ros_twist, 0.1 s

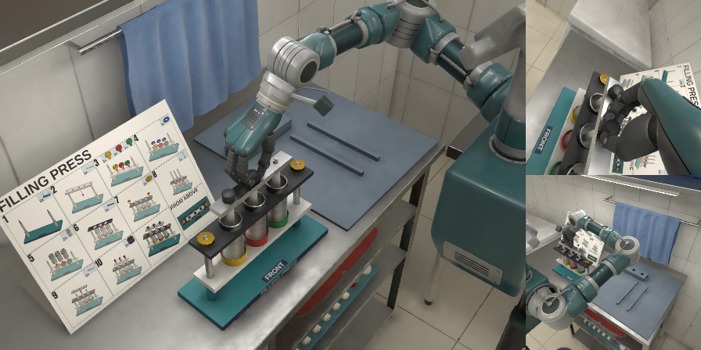R 435 195 264, 1 0 -100, 19 98 0, 15, tips 16 31 124, 24 59 124, 6 63 125, -10 43 56, -22 42 51. Base. Camera -121 808 1036, 48 -55 -68, -76 -65 -1

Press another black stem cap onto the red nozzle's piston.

twist: {linear: {x: -0.008, y: -0.005, z: 0.005}, angular: {x: 0.00, y: 0.00, z: 0.00}}
gripper: {position: 0.000}
thumb: {thumb_x: 0.000, thumb_y: 0.000, thumb_z: 0.000}
index: {index_x: 0.000, index_y: 0.000, index_z: 0.000}
middle: {middle_x: 0.000, middle_y: 0.000, middle_z: 0.000}
ring: {ring_x: 0.000, ring_y: 0.000, ring_z: 0.000}
little: {little_x: 0.000, little_y: 0.000, little_z: 0.000}
cmd_vel: {linear: {x: 0.000, y: 0.000}, angular: {z: 0.00}}
